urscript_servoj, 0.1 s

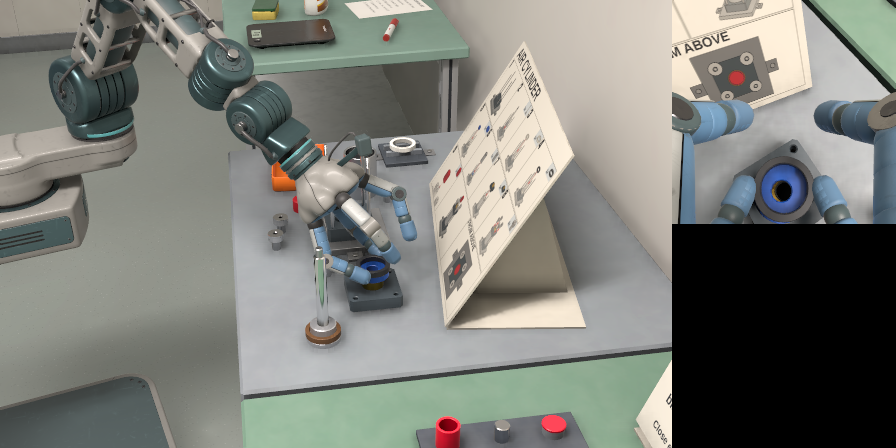R joints 0 66 30 100 -13 6 123, 534 -495 82, 48 -51 -71, -86 -12 -50, 68, tips 0 -43 158, 43 0 157, 0 44 158, -44 0 158. Torso joints 525. Base. Camera 98 -1490 767, 30 81 -51, 93 -37 -4
servoj([-0.0013, 1.1480, 0.5310, 1.7439, -0.2333, 0.1088, 2.1433])
rq_move(147)
set_thumb([0.000, -0.043, 0.158])
set_index([0.043, 0.000, 0.157])
set_middle([0.000, 0.044, 0.158])
set_ring([-0.044, 0.000, 0.158])
set_torso([0.525])
set_base([0.000, 0.000, 0.0000])

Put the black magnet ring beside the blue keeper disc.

servoj([-0.0016, 1.1471, 0.5322, 1.7432, -0.2324, 0.1080, 2.1429])
rq_move(167)
set_thumb([0.000, -0.046, 0.158])
set_index([0.045, 0.000, 0.157])
set_middle([0.000, 0.032, 0.154])
set_ring([-0.032, 0.000, 0.154])
set_base([0.000, 0.000, 0.0004])
